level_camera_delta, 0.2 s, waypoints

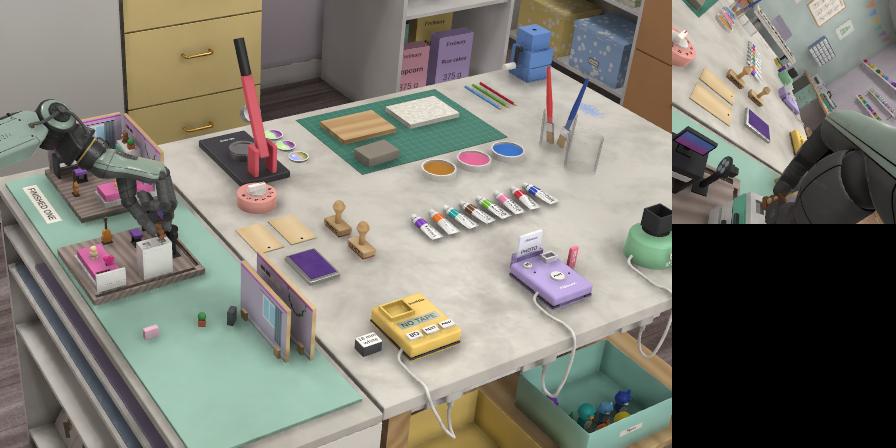R -267 1069 1690, 31 92 -26, 95 -26 18, 0, tips 20 42 149, 22 69 150, 8 53 84, -13 50 74. Camera 1951, 3 53 85, 100 -5 0

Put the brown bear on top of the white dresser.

R501504500499501502501t500503499i500498500m500500501r500500500
